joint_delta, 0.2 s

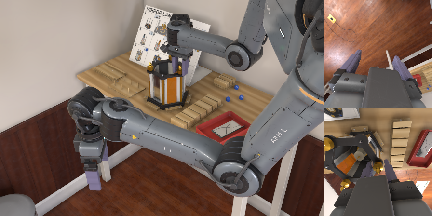R joints 4 10 39 84 58 -96 26, 290 -586 175, 0 0 -100, -83 56 0, 37. L joints 16 -6 -21 85 1 -103 21, 496 63 247, 0 0 -100, 0 -100 0, 94. Torso joints 655. Base. Camera 282 712 917, 6 -81 -58, -100 -5 -3

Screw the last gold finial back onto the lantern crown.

R491480530526363506321500 B500500500
